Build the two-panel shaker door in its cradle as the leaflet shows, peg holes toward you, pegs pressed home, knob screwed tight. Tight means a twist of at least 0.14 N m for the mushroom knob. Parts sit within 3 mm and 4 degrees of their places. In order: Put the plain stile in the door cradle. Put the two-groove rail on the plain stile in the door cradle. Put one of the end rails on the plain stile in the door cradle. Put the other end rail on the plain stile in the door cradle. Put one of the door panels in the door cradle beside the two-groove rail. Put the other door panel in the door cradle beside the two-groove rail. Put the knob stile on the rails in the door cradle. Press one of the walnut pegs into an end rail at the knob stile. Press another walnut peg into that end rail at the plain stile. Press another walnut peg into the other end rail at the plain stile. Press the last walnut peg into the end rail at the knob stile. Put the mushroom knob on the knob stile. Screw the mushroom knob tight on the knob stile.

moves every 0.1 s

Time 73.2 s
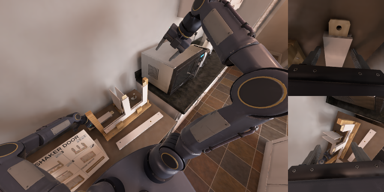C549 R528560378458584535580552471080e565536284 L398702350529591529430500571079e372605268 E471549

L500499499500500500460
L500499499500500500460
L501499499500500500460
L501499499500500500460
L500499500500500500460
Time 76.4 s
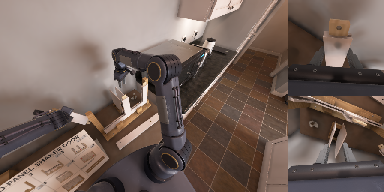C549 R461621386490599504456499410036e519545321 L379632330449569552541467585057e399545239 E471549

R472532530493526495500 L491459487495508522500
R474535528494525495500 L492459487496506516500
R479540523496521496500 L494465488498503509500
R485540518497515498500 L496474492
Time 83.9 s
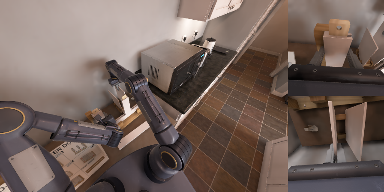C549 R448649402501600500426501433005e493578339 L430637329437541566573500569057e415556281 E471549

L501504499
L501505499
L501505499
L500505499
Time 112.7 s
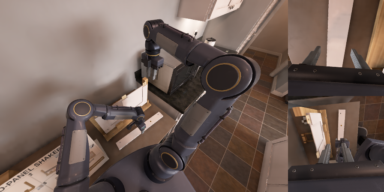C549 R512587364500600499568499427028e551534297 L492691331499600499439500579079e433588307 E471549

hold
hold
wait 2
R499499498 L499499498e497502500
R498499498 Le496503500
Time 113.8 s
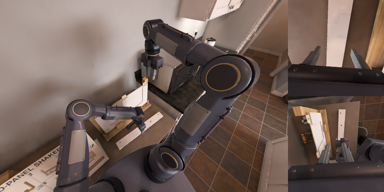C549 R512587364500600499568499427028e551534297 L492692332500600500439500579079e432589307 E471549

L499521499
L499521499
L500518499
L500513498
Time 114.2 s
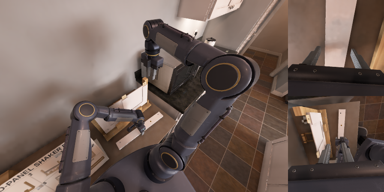C549 R512587364500600499568499427028e551534297 L492700331500600500439500579079e434594309 E471549

L500507498
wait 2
L499499499500500500460
L499499499500500500460
L500500499500500500460
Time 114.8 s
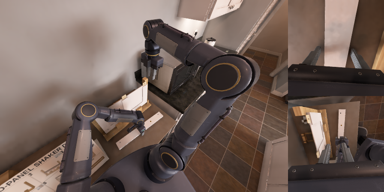C549 R512587364500600499568499427028e551534297 L492702331499600500439500579079e435595309 E471549

hold
L500499499
L499499499500500500460
L500499499500500500490
L500499499500500500490
L500499499500500500490
hold
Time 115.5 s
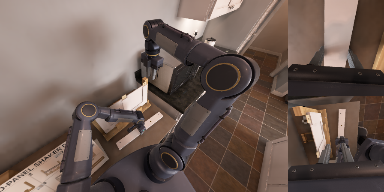C549 R512587364500600499568499427028e551534297 L492703331499600500439500579057e435595310 E471549

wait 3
L499488499
L499477499
L500467500e491482494
L500461499e491481493
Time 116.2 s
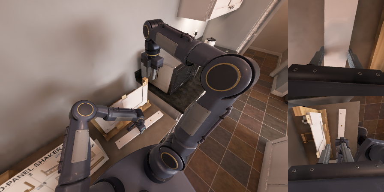C549 R512587364500600499568499427028e551534297 L492695331499600499439500580057e433591308 E471549

L501453499
L502446498501499499500
L503443498501497498500
R498499498500501500500 L503443499502494497500e488471483
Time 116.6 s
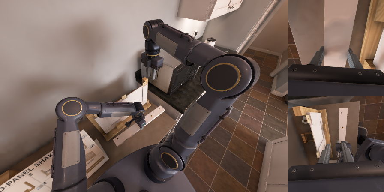C549 R512587364500600499568499427028e551534297 L493675331500600500438500578057e430579303 E471549

R492501500500507503500 L503446500503489495500
R484502502499514507522 L502450500503485493500
R481502504498521511500 L501451501503484492500
R481501504497525513500 L499450502503483491500
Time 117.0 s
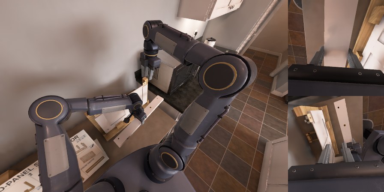C549 R507588366491600498554503416036e550535298 L494654332508600505424503565057e424567295 E471549

R482501504496528514500 L496451504503483491500e480480478
R482500504494527514500 L493453506503484491500
R482499505492527515500 L487454509502484490500
R481499505491527515500 L483455511501483490500
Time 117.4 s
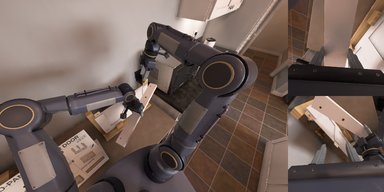C549 R500589368470595497517503402050e551535299 L491635335520597511412512545057e416560285 E471549

R481499504490526514500 L478460513501484490500
R481499503488525514500 L474462516501484490500
R482500501487524514500 L470467518500484489500e478499482
R481501501485524514500 L468470520500484489500e478502485
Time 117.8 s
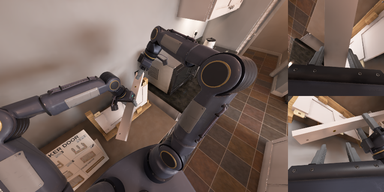C549 R492589370451587497482486403050e551535299 L481620341530594517406526524057e408556277 E471549

R481501500484524514500 L466474521500484489500
R481501500483523514500 L465475523499485489500
R482501499482522515500 L466477524499486489500
R483502498481520514500 L469480523499488491500
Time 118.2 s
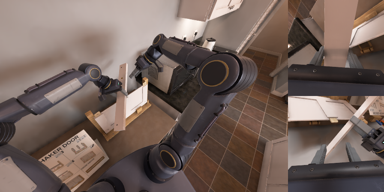C549 R484590371433574496458458420050e551535300 L467610351540589523409541503057e401558272 E471549

R483502498480519514500 L475484519500492495500
R483502498480518514500 L483487514500497498500
R483503498478517514500 L491492508
R483503498478515513500
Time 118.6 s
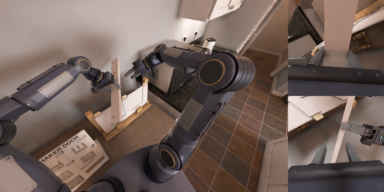C549 R477591371419558496452429449050e551536302 L459605358543587525411545496057e400560273 E471549

R483503498480512511500
R484503497483510510500e491502508 L500498498
R490502498490506506500
R496500498
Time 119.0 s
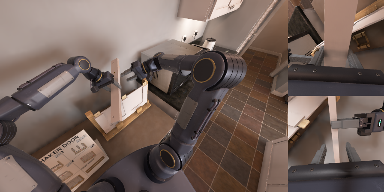C549 R471592370411545496457414474050e548536304 L459605358543587525411545496057e400560273 E471549

hold
hold
hold
hold
R493504498
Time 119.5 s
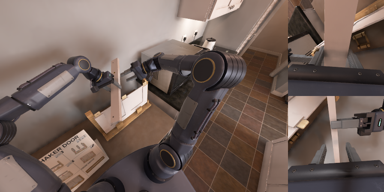C549 R471592370411545496457413474050e548536304 L459605358543587525411545496057e400560273 E471549

R486508497
R479511496
R477511497500500500500
R476511497
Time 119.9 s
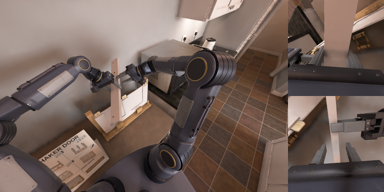C549 R464597370411545496457413474050e545537307 L459605358543587525411545496057e400560273 E471549

R476511497
R480510498
R484507498
R490504498
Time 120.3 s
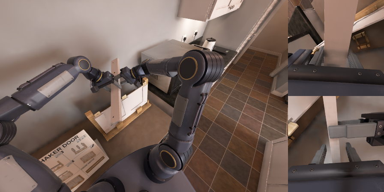C549 R455601370411545496457413475050e541538311 L459605358543587525411545496057e400560273 E471549

hold
hold
R501499498500500501460
R501499498500500500460
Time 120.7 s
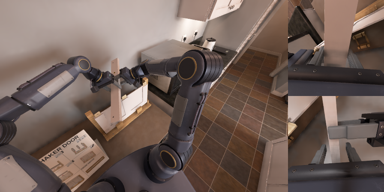C549 R454601369411545496458413475050e540538311 L459605358543587525411545496057e400560273 E471549

R500499499500500500460
R500499499
R500500499500500500460
hold
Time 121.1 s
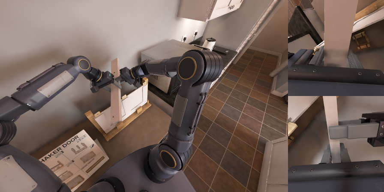C549 R455602370411545496457413475019e540538311 L459605358543587525411545496057e400560273 E471549

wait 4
L500499499500500500523
hold
hold
hold
R500498498
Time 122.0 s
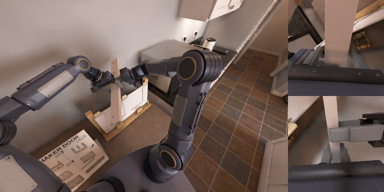C549 R454602370411545496457413474019e540538311 L459604358543587525411545496080e400560273 E471549

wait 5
L500499498
hold
L498494497
L494485495
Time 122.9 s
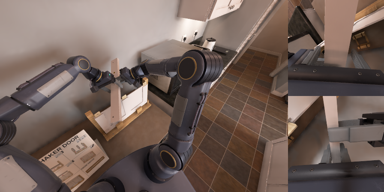C549 R454602369411545496457413474019e540538311 L459604358543587525411545496080e400560273 E471549

L489476492
L486471490e497496491
L483469487
L480471483
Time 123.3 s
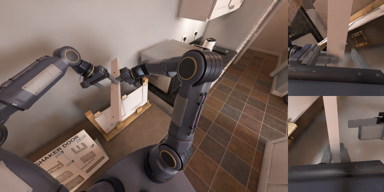C549 R454602369411545496457413474019e540538311 L453593354543587525411545496080e399557268 E471549

L472483475499498499460
L463502466496496498460
L456518461493493497460
L454527461490491495460e479503461
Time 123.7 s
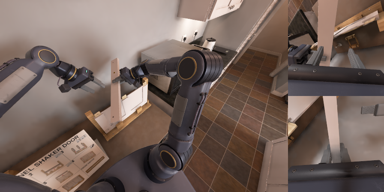C549 R454601370411545496457413474019e540538311 L439592343543587523412547489057e393554254 E471549

L453532462489489495470e481505465
L454534464488489495500e484506469
L456534465488489496500e488505474
L456536466487489496500
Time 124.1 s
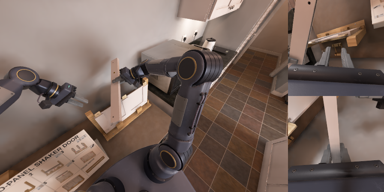C549 R454601370411545496457413474019e541538311 L420606329546587517419549468027e387556241 E471549

L455537465487489496500
L455538465487489496500
L457537467488489497500
L458538467487489498500e488513490
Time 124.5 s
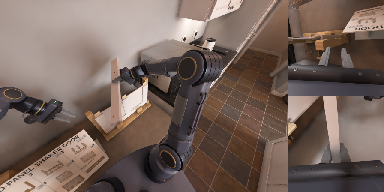C549 R454602370411545496457413474019e541538311 L401621315549587509429546447027e383559233 E471549

L459538467487489498500e487516492
L457540467487488498500e486518494
L459539468487489498500
L459540467487489499500
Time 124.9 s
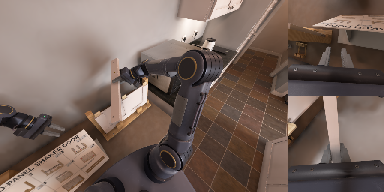C549 R454601370411545496457413474019e541538311 L386635304551586502439538431027e377565230 E471549

L460540467487489499500
L459541467487489500500
L461541468487489500500e484528502
L461542467487489500500
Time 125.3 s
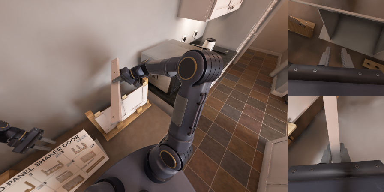C549 R454601370411545496457413474019e541538311 L367654289553585493453523415027e372574230 E471549

L461543466487489500500
L463542468487490501500
L466541469488491501500
L469539472490493501500
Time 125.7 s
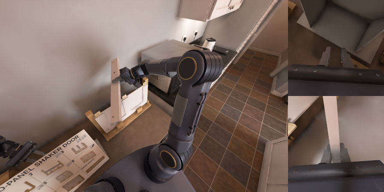C549 R454601370411545496457413474019e541538311 L351673276555583486466506406027e366588232 E471549

L476533477494495501500
L483526483497498501500
L491516490
L497507496
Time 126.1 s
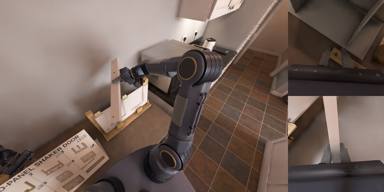C549 R455601370411545496457413474019e541538311 L343684269555582484471501404027e364598234 E471549

L500501499500500501500
hold
hold
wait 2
L503498501
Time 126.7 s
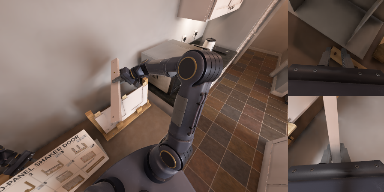C549 R454601370411545496457413474019e541538311 L342684268555582484471500404027e364598234 E471549

hold
hold
hold
L501507499e498509499
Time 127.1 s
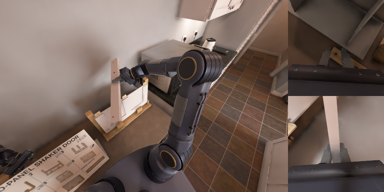C549 R454601370411545496457413474019e541538311 L343684269554582484471500404027e364598234 E471549

L501514499
L501519499
L501518500
L501516500
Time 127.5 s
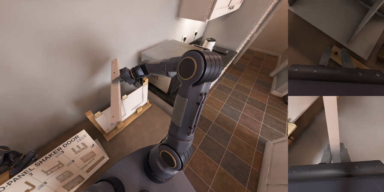C549 R454602370411545496457413474019e541538311 L343692269555582484471500404027e363603235 E471549

L501512500
L501506499
hold
hold
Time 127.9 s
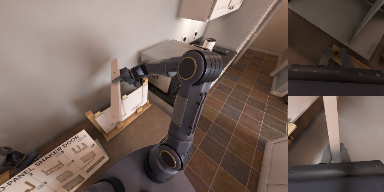C549 R454602370411545496457413474019e541538311 L343695268555582483471500404027e363606235 E471549

L501499500500500500473
hold
hold
hold
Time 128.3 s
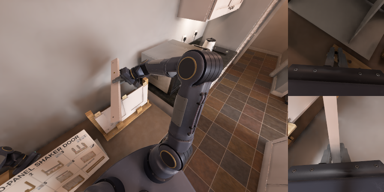C549 R454602370411545496457413474019e541538311 L343695269555582483471500404008e363606235 E471549

hold
hold
hold
hold
R503501497505498498500 L501488500
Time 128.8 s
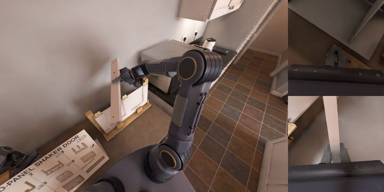C549 R455602370411546496457414474019e541538311 L343695269555582483471500404007e363606235 E471549

R504503494511494495500 L502477500
R505504493515491492500 L502466500
R505504495517490490500 L505461501500499501500
R505504495517489490500 L511453507501499504500e509460489
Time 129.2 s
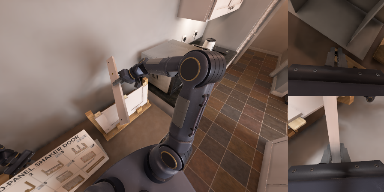C549 R456604368417555496452425454019e541537309 L343683269554582484471500404007e364597234 E471549

R505504495517488490500 L519448512502499507500e514451487
R505504495517487490500 L525446516502499509500e519448488
R505504495517486489500 L529446519502499509500
R505505495515486489500 L531447520502499509500
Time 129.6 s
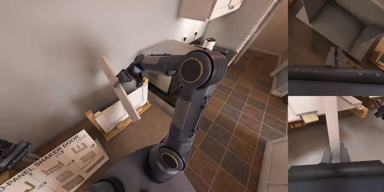C549 R457606366427568497454448428019e540536307 L352662275544589487472499404007e371575228 E471549

R505504495514485490500 L532449520503499509500
R504504495514484490500 L534449521503499510500
R504504495514484490500 L534451521503499510500
R504504495513484490500 L531456520502499508500
